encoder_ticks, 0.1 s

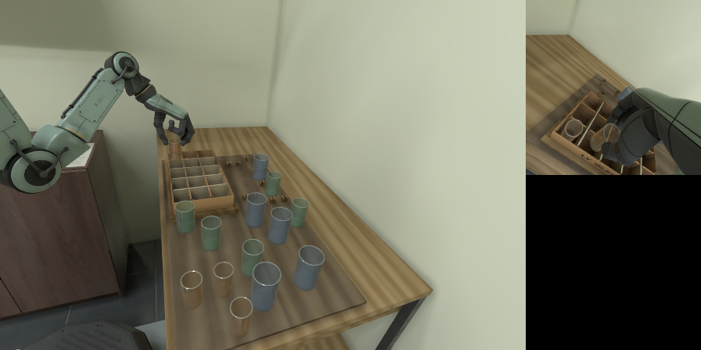R joints 4 6 122 -27 -100 36, 541 -116 963, 0 -1 -100, 61 -79 0, 35, tips 19 28 149, 31 82 150, 8 83 150, -13 52 68. Torso joints 699. Base. Camera -159 -619 1331, 84 21 -50, 30 -95 10
2099,2114,3437,1738,911,2458,35,19,28,149,31,82,150,8,83,150,-13,52,68,699,0,0,2048

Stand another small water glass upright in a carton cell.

2098,2109,3430,1743,922,2465,20,20,38,147,30,77,149,8,77,149,-13,51,68,699,0,0,2048
